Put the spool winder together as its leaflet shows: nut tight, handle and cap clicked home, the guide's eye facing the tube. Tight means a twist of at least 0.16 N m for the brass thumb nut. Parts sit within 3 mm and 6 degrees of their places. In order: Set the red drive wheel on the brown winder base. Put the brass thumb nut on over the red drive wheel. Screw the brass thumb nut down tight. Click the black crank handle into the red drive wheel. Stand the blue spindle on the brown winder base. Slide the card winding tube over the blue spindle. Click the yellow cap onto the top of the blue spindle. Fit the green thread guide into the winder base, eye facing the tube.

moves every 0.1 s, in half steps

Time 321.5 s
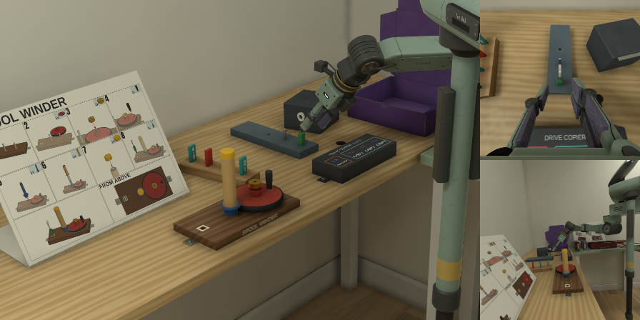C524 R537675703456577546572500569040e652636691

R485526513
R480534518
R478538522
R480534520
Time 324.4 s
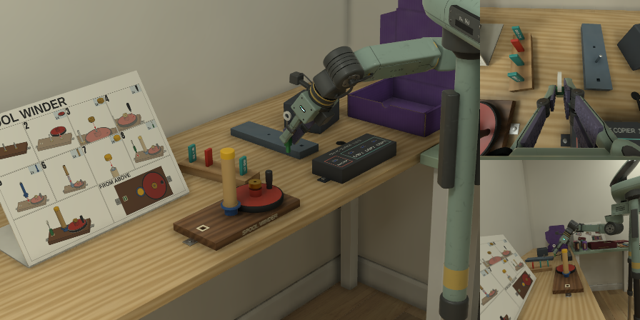C524 R522674679454577544569500572013e631634691

B448498500
B451499500
B463499500
B482500500
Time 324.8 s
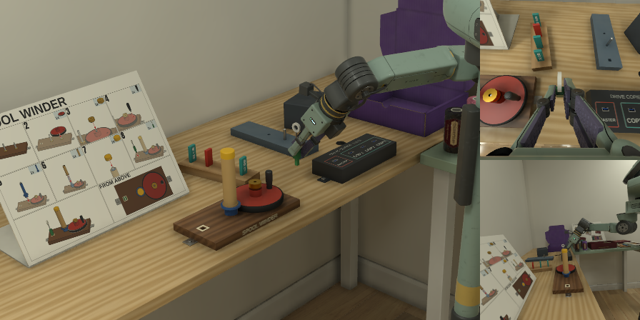C524 R526673659454577545569499572013e635634672

R498504504498500500500
hold
hold
hold
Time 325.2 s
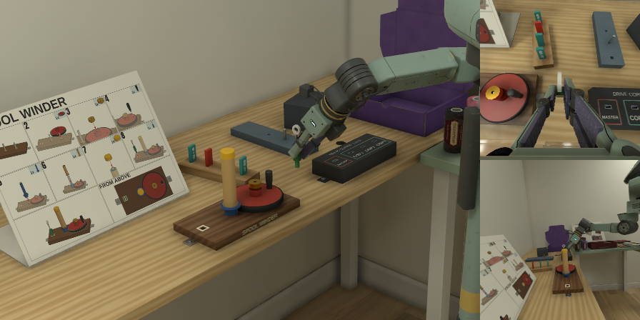C524 R525674658454577544569500572013e635634671

hold
hold
R497498492
R494494477
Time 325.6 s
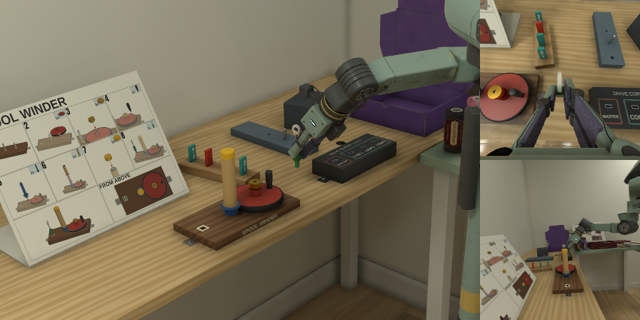C524 R525674657454577544569500572013e634634671

R488494459
R481494440
R473494421
R466494409500502498500
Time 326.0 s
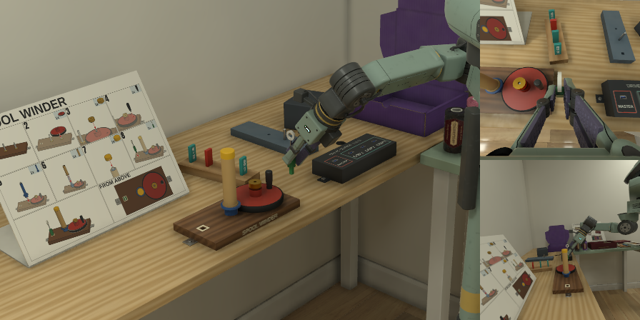C524 R521672644454577544569500572013e623632671

R459496402
R455496403
R450500407498502500500
R444502408
